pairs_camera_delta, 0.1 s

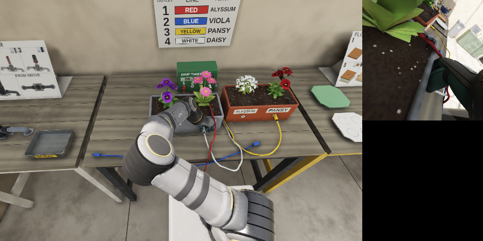R 107 37 801, -9 47 88, 99 10 5, 8, tips 8 30 104, 21 49 106, 3 52 106. Base. Head -3 53. Camera 1559, 0 -60 -80

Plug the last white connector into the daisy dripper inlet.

position x=-3 y=-7 z=+5 rotation rx=+0.5 ry=-0.4 rz=-0.1 grip=-8 thumb thumb_x=+8 thumb_y=+28 thumb_z=-13 index index_x=-3 index_y=-14 index_z=-6 middle middle_x=+1 middle_y=-16 middle_z=-7 | base forward=+0 left=+0 turn_left=+0.0
